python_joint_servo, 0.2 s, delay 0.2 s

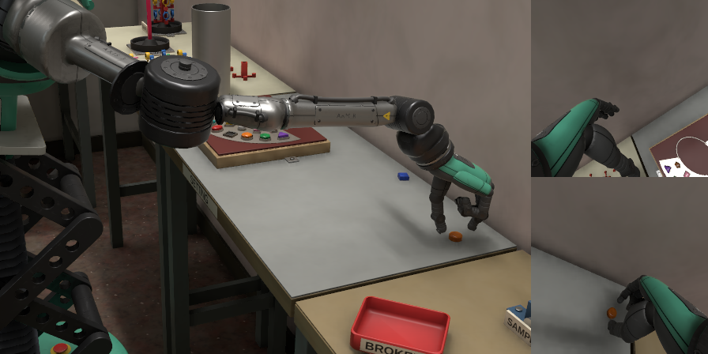R joints 71 61 -66 62 67 -46 20, 644 -506 29, 4 0 -100, 97 -26 3, 21, tips 15 22 125, 15 72 126, 6 43 74, -10 40 66, -21 39 59. L joints 104 29 -56 86 60 -103 45, 587 119 371, 0 0 -100, -100 0 0, 96, tips 15 12 123, 21 -106 124, 4 -106 125, -12 -107 122, -28 -104 102. Torso joints 217. Base. Camera -35 -1288 563, 37 83 -42, 92 -39 3
right.servo_j([1.245, 1.060, -1.159, 1.089, 1.165, -0.794, 0.354])
right.gripper.move(0.021)
right.move_thumb(0.015, 0.022, 0.125)
right.move_index(0.015, 0.072, 0.126)
right.move_middle(0.006, 0.043, 0.074)
right.move_ring(-0.010, 0.040, 0.066)
right.move_little(-0.021, 0.039, 0.059)
left.servo_j([1.809, 0.512, -0.977, 1.499, 1.051, -1.794, 0.780])
left.gripper.move(0.096)
left.move_thumb(0.015, 0.012, 0.123)
left.move_index(0.021, -0.106, 0.124)
left.move_middle(0.004, -0.106, 0.125)
left.move_ring(-0.012, -0.107, 0.122)
left.move_little(-0.028, -0.104, 0.102)
torso.move(0.217)
base.move(0.000, 0.000, 0.000)

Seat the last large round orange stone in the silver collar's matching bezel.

right.servo_j([1.227, 1.046, -1.161, 1.066, 1.164, -0.770, 0.349])
right.gripper.move(0.014)
right.move_thumb(0.015, 0.026, 0.125)
right.move_index(0.015, 0.069, 0.126)
right.move_middle(0.007, 0.044, 0.074)
right.move_ring(-0.011, 0.040, 0.066)
right.move_little(-0.021, 0.039, 0.060)
